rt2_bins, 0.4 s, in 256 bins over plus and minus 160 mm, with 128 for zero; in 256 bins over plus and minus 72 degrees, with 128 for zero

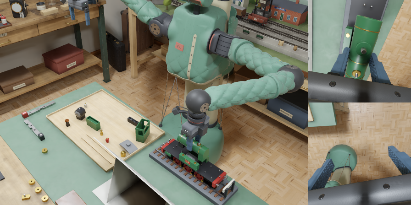R 558 -449 330, 0 0 -100, 0 -100 0, 110. L 856 492 162, 0 0 -100, -99 12 0, 39. Base. Camera 1679 924 1047, -64 -49 -60, -61 79 1

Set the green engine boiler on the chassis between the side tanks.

0 128 128 128 128 128 128 0 128 127 126 128 128 128 186 128 128 128
